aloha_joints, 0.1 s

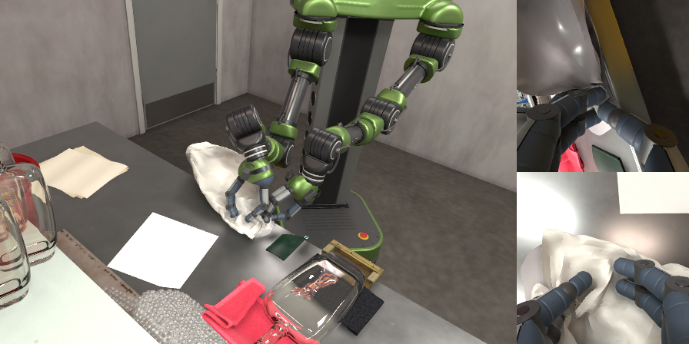R joints 32 31 104 39 -108 96, 611 -483 785, 36 -29 -89, -46 -88 11, 21, tips 0 -19 146, 12 19 147, -12 19 146. L joints -47 62 38 0 -84 -31, 612 -413 772, 27 -77 -58, -3 60 -80, 0, tips 0 0 144, 12 -5 147, -12 -6 147. Torso joints 335. Camera 1350 -570 1403, -83 13 -55, 11 99 7
[-0.816, 1.081, 0.670, 0.005, -1.470, -0.536, 0.00, 0.000, 0.000, 0.144, 0.012, -0.005, 0.147, -0.012, -0.006, 0.147, 0.554, 0.537, 1.823, 0.673, -1.892, 1.673, 0.17, 0.000, -0.019, 0.146, 0.012, 0.019, 0.147, -0.012, 0.019, 0.146, 0.335]

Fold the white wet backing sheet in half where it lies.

[-0.818, 1.103, 0.604, -0.001, -1.433, -0.539, 0.00, 0.000, -0.020, 0.131, 0.012, 0.016, 0.136, -0.012, 0.015, 0.136, 0.543, 0.529, 1.826, 0.646, -1.890, 1.653, 0.10, 0.000, -0.014, 0.146, 0.012, 0.014, 0.147, -0.012, 0.014, 0.146, 0.334]
